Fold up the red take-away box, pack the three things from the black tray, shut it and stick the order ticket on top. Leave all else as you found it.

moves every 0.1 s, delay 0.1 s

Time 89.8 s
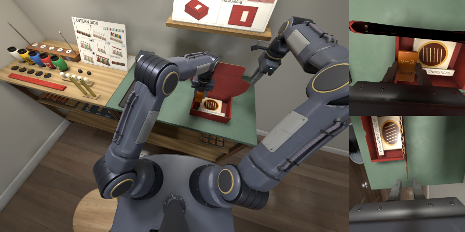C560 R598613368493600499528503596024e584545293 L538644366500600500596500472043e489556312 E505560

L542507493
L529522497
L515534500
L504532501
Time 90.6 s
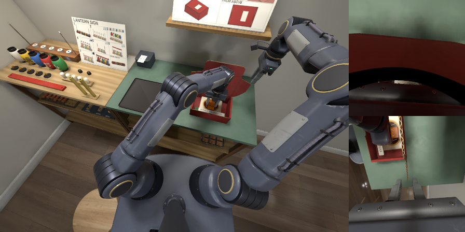C560 R598613368493600499528503596024e584545292 L556659363500600500596500472043e502572314 E505560

hold
L499500499
hold
hold
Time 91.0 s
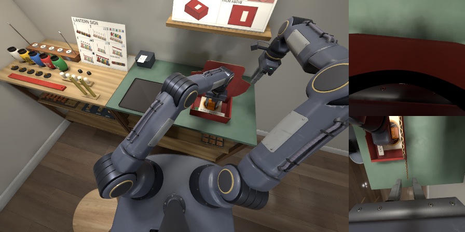C560 R598613368493600499528503596024e584545293 L556660364500600499596500472054e503572314 E505560

L499496499
L499485499
L498473499
L495465497
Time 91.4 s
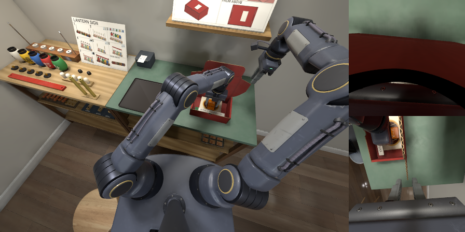C560 R598613368493600499528503596024e584545292 L556658363500600499596500472054e502571314 E505560

L491462496500500500497
L485463497501503499500
L480465500501507498500
L475468503502517495497
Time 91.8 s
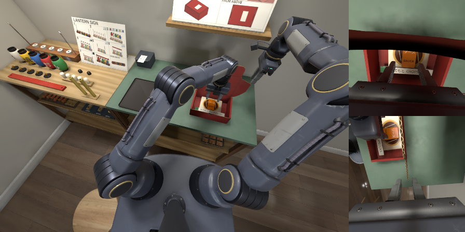C560 R598613368493600499528503596024e584545293 L553643363501600500595500470051e497562311 E505560

L473471505503527493500
L471473506504532491497
L470474506505533491500
L469474507505533490497
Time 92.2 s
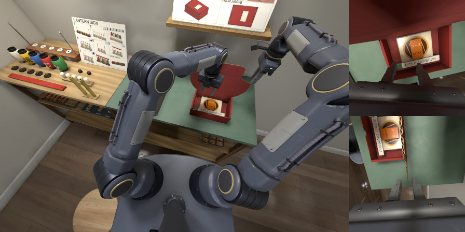C560 R598613368493600499528503596024e584545293 L543631365511599502579493440045e482551310 E505560

L470475507505533491500
L469476509504533491497
L470476511504534491500
L472480517504534491497
